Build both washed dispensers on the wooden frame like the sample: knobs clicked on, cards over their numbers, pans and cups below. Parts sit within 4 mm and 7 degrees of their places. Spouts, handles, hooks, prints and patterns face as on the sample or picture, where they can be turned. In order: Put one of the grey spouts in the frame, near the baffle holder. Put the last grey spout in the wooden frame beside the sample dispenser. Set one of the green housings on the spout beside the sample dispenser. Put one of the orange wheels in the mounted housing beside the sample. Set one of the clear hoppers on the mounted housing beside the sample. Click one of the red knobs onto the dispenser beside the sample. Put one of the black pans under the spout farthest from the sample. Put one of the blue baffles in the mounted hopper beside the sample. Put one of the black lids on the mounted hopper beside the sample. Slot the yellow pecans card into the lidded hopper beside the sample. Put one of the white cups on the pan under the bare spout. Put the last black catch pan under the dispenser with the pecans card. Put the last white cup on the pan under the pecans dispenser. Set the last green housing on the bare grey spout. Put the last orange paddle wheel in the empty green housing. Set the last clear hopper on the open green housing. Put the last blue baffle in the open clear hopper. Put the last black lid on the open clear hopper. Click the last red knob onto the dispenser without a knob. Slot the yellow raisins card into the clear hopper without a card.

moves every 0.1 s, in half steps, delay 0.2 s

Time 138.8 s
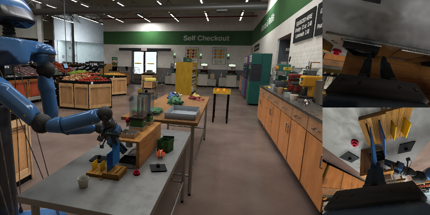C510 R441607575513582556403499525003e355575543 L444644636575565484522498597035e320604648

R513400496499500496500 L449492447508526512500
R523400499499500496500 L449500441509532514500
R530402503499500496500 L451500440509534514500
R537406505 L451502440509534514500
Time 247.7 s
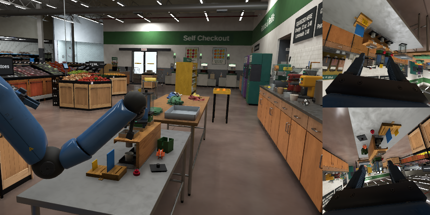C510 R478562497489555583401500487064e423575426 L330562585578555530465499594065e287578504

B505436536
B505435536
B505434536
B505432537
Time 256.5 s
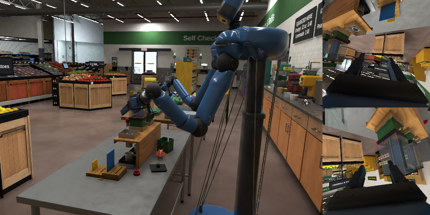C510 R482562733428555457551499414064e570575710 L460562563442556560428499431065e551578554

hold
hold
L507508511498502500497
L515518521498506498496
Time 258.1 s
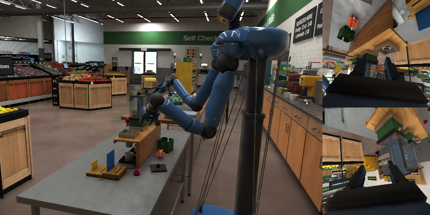C510 R483562733428555457551500414064e570575710 L481586603472569567406494467049e567584569

L538540588491532498497
L538540588491530498500
L540542587491530498497
L543544585493532497500
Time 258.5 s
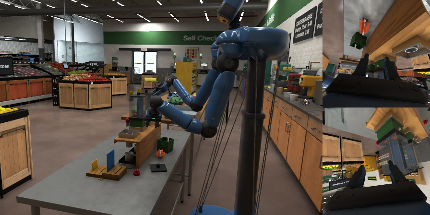C510 R483562733428555457551500414064e570575710 L489595623490574566401494491043e567584573

L545546582493532497497
L545546582494530499500
L548546579494528499497
L549548575494528499500
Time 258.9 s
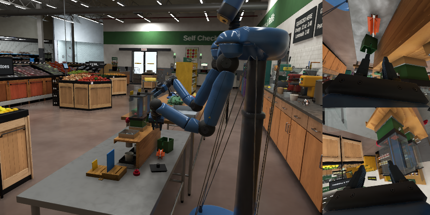C510 R483562733428555457551500414064e570575710 L500607644508579561402496518037e565583580

L551552573494528499497
L550552569494526499500
L547550557494522499497
L539544547496516499500
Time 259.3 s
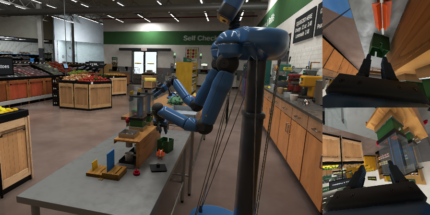C510 R483562733428555457551500414064e570575710 L509616659520581555407498536031e564582585

L528538533498508498497
L516526519500504500500
L508512508
hold
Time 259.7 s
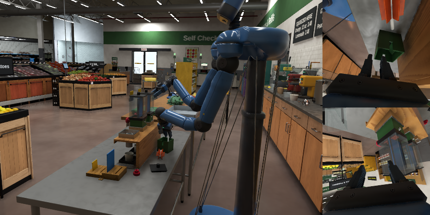C510 R483562733428555457551500414064e570575710 L518627670527583549412501548025e563581590

L500500500
hold
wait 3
L501510506
L503524514
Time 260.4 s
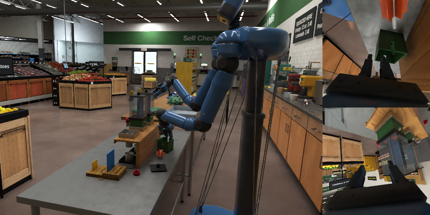C510 R483562733428555457551500414064e570575710 L519628671527583549413500549025e564581590

L509534521
L513536522
L510530518
L507520511
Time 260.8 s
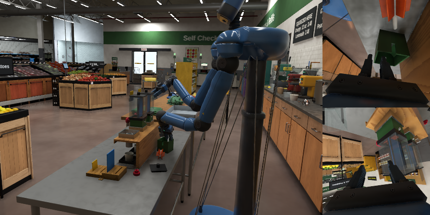C510 R483562733428555457551500414064e570575710 L520633674527583549413500549025e563581592

L505510505
hold
L500500500498500500500
L500498500498500500475
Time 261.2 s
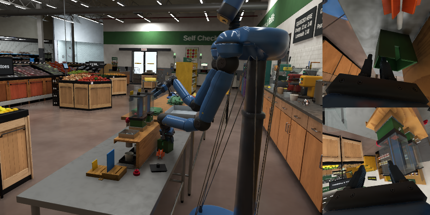C510 R483562733428555457551500414064e570575710 L522638677527583549413500549025e563580593

L500498500
hold
hold
hold
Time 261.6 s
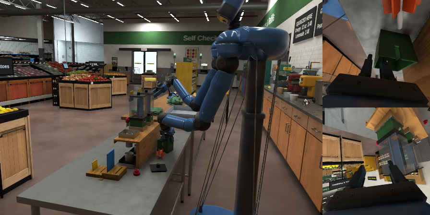C510 R483562733428555457551500414064e570575710 L522638677527583548413500549025e563580593

hold
hold
hold
R514502499502502500497 L500484500
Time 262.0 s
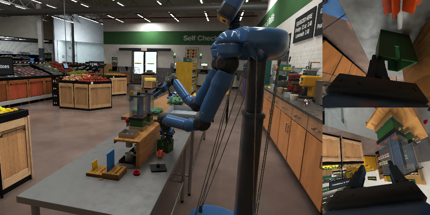C510 R483562733428555457551500414064e570575710 L522638677527583548413500549004e563580593

R532508495506504499500 L500466500
R550514487510504498500 L502440498504498499500
R564518476514504497497 L504420491505496497500
R574526455517504494500 L506406480505490493500
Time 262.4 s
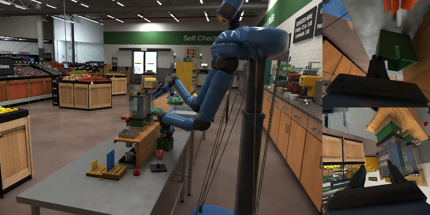C510 R487564732427556460549502413061e573576708 L522633677527583548412501548003e563580593

R574532438518502490497 L508400470506486490500
R565536424518498488500 L507400459506482489500
R551540415519492485497 L504404452503478487500
R539544409518488482500 L495412448499474488500
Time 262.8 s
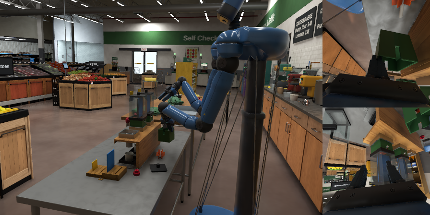C510 R503570722430565470547510412055e584583697 L523613672528580553409504541003e565582590

R531546407516484482497 L486422444498470490500
R524550407517478482500 L478436446498468490500
R519552410518476480497 L470450449496466491500
R514554417518474480500 L463460455494464493500
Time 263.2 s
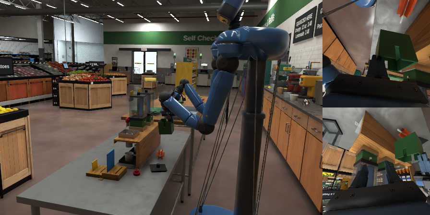C510 R511580702442577473557516419049e594586683 L521595660522579558403513520003e567583585

R510554424516474482500 L458468458495464495500
R505556429516472482500 L453472461495464497500
R501556432517472484500 L451474462494464499500
R498558435517472484500 L449476462494464501500
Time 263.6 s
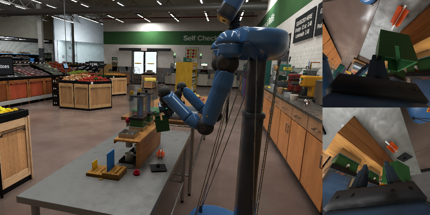C510 R514594682461589476576516437046e600586678 L511586649509580559402519490003e565583582

R495558440517472484500 L447478465495466503500
R489558443517472484500 L445476465493466506500
R485560444517472486500 L445474465493466508500
R484564444517472486500 L444472467493468514500
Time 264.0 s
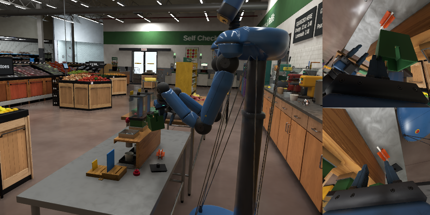C510 R512607668477596482589513457046e597586677 L500581641492583555408516463003e561582582

R482566445517472486500 L444470471492470518500
R480568445517472486500 L452466476490474521500
R478570447517472486500 L461466482491480523500
R480566455513476487500 L473474490492488520500
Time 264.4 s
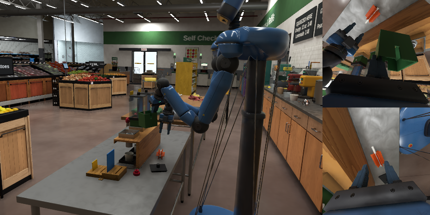C510 R508622656491599492597507479046e589586675 L488575634471584545418502442003e558581584

R484558465510482490500 L483480496493494514500
R489546478505490495500 L493486497495498507500
R495534489502496500500 L500494500499500504500
R499518496500498500500
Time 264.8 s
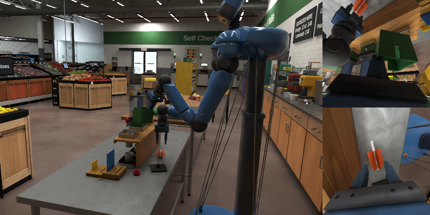C510 R504634649500600500600500493046e581584672 L483571633460583539422492437003e557580585

hold
hold
hold
hold
hold
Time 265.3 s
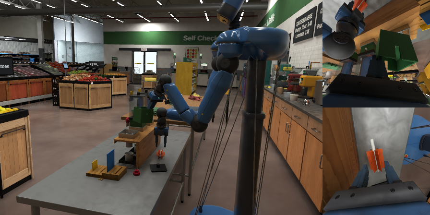C510 R504637648500600500600500494046e580584671 L483571633459582539422491438003e557580585

hold
R502512502
R503528503500500502500
R500540502
R500546502
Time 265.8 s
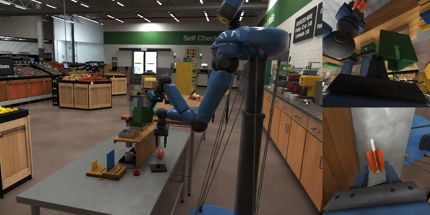C510 R504639648500600500600500494046e580584671 L483571633459582539422491438003e557580585

R500538500
R502526500
R500512500
hold
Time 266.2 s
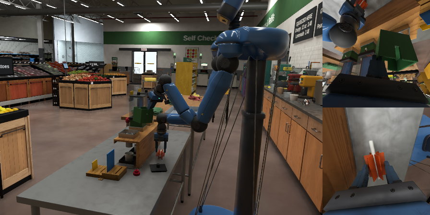C510 R504649648500600500600500494046e581584671 L483571633459582539422491438003e557580585

R500498500
R502498500500500500460
R502498500500500500460
R500500500500500500460
R500500500500500500460
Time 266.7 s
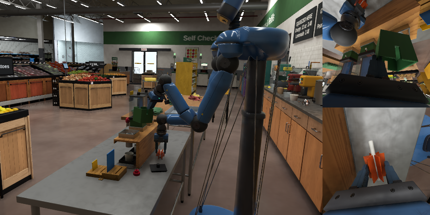C510 R504649648500600500600500494046e581584671 L483571633459582539422491438003e557580585

R500498500500500500469
hold
hold
hold
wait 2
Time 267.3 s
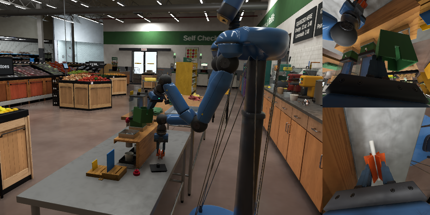C510 R504649648500600500600500494030e581584671 L483571633459582539422491438003e557580585

R502484500 L494498499500494502500
R502470500 L484500500500488500500
R506458501498496502500 L473504500502482500500
R511450504497490503500 L463504500504476499500
R521452512497480503500 L457506499503470497500
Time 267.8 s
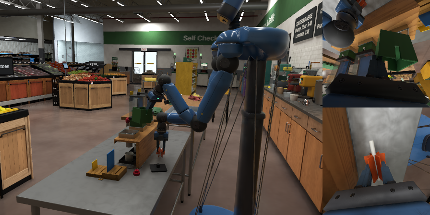C510 R504645648499600500600501494030e581584671 L481572633457583537426492433003e557580586

R525458521497472503500 L452506498503466497500
R520466535500468500500 L452506498504466499500
R510472543506466499500 L452506498502466500500
R496476538507468496500 L452508498502466500500
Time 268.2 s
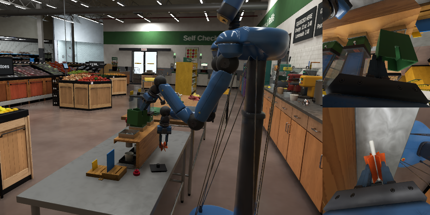C510 R508635652497600497599503511030e587585673 L471574633452583528444496417003e553578588

R485478526505470497500 L454510498504468499500
R482480512502478498500 L458516497504472499500
R488486503500486500500 L467520497502476500500
R494492499500492500500 L481524498500484502500
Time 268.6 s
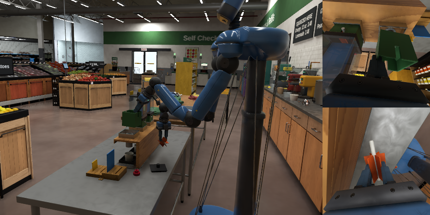C510 R507630659499600500594500534030e585585674 L460576632447583518466499406003e549575591

L494522499500492502500
L500514500
hold
hold
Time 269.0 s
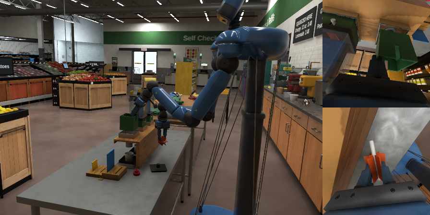C510 R506628659500600500592500539030e583585674 L456582632445583513476500403003e548575592

hold
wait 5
L502502498498500498500
L502506498
L502508500
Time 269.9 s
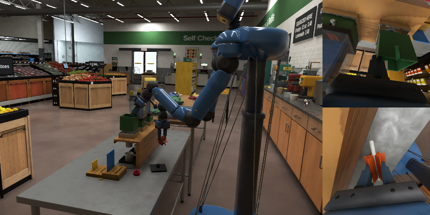C510 R506628659500600500592500539030e583585674 L456582632445583513476500403003e548575592

L502510500
L502510500500500500500
L500508500
L500508500
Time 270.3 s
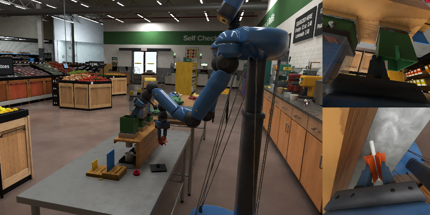C510 R506628659500600500592500539030e583585674 L456585632446583513476499403003e549575591

L502508500
L502508500
L502508500
L502508500
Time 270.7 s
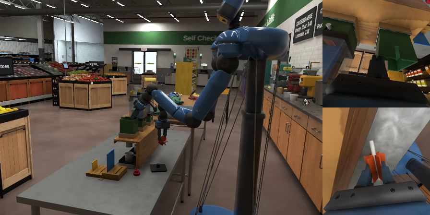C510 R506628659500600500592500539030e583585674 L456587632446583513476500403003e549576591

L502508500
hold
hold
hold
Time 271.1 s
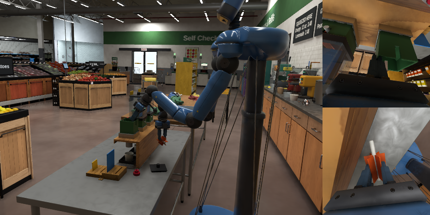C510 R506628659500600500592500539030e583585674 L456589632446583513476500403003e550577590

L502504500
L502514500
L502516500
L500514500500500500515
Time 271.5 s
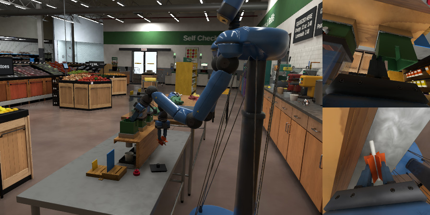C510 R506628659500600500592500539030e583585674 L456591632446583513476500403003e551577590

hold
hold
hold
hold
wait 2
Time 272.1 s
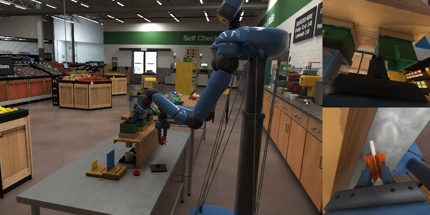C510 R506628659500600500592500539030e583585674 L456594632447584513476500403003e552577590

hold
hold
hold
R502488491499498504500 L510488498
R502474483495496507500 L519472494
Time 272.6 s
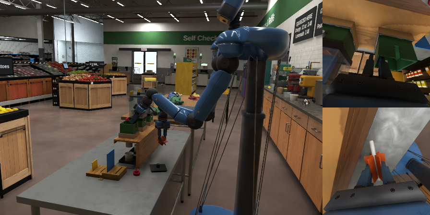C510 R506628659500600500592500539030e583585674 L456593632446583513476500403018e552577590

R504458472492494512500 L529456492
R506442464491490516500 L534446488
R502426454490486519500 L528446477503496503500
R497418448486480521500 L517452464504494507500
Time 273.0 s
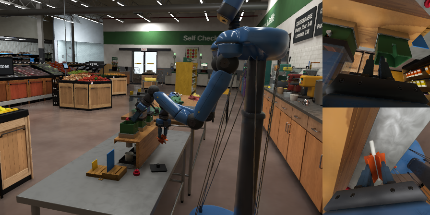C510 R506623655494600497591506541030e585585674 L460588631446583513476500403018e552578589

R490416445487476523500 L502464442507490515500
R484418444489474523500 L489470423511486520500
R473422444493472522500 L479472406510482526500
R464424447494470520500 L476470399508480529500
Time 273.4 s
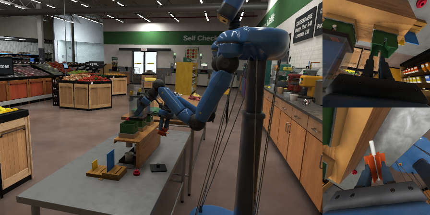C510 R506606645479597486582525552030e586585673 L464577623441579513480502402018e555579586

R456430450496470519500 L475468397508480529500
R448434450498468519500 L476466401508482529500
R438436450502468518500 L483470414508484525500
R428438452505468515500 L486474427506488519500
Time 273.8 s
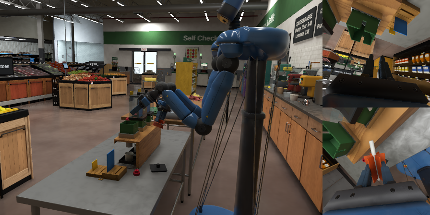C510 R498590633469592476563539567030e577583669 L459571602424565509493506400018e563583578

R423444456507470513500 L490482447505490513500
R417448459510472508500 L495488466504494509500
R413456466515474503500 L497494484
R410464475518476498500 L499498496500498502500
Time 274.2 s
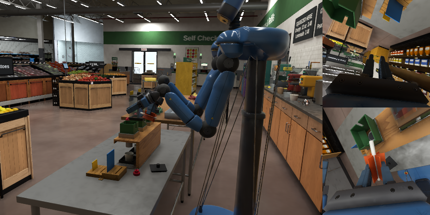C510 R481575621465589471538542583030e556572659 L455565585414552504502512401018e568585573

R415478486520480489500
R423492496523486483500
R441506509524490478500 L500498500
R457516520525494476500
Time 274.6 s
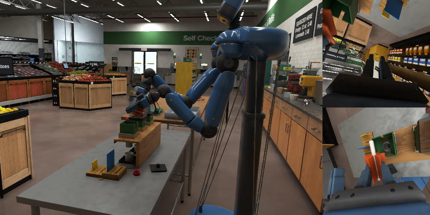C510 R464569616473593477525530592030e541560654 L455565583414550504503512401018e568585573

R475528526523498474500
R490536527520500477500
R498536521513500485500
R503530512507500492500
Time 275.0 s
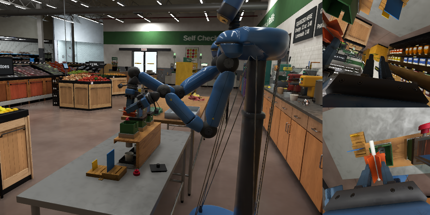C510 R453573620494600495524506597030e527540649 L455565583414550504503512401018e568585573

R503518505
hold
hold
hold
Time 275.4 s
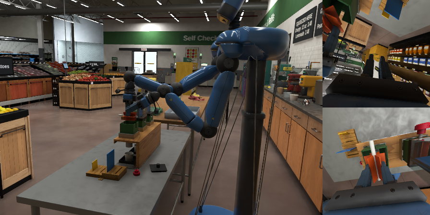C510 R453579622500600500524500597030e526540649 L455565584414550504503512401018e568585573

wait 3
R502500500
R500506500
R498510500
R498510498
R500510498
